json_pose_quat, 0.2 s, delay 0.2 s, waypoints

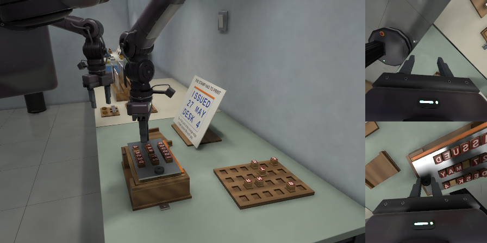R 384 -17 860, 0 0 -100, -68 -73 0, 25. L 413 320 892, 0 0 -100, 98 18 0, 60. Base. Camera -52 -665 1203, 63 69 -36, 73 -68 -1
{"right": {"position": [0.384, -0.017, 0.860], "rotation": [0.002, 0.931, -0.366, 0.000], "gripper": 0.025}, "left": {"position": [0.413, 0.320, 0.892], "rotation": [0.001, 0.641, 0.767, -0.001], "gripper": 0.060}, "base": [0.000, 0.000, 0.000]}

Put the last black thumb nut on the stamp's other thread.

{"right": {"position": [0.384, -0.017, 0.856], "rotation": [0.000, 0.930, -0.367, 0.000], "gripper": 0.000}, "left": {"position": [0.413, 0.319, 0.892], "rotation": [-0.001, 0.643, 0.766, 0.001]}}
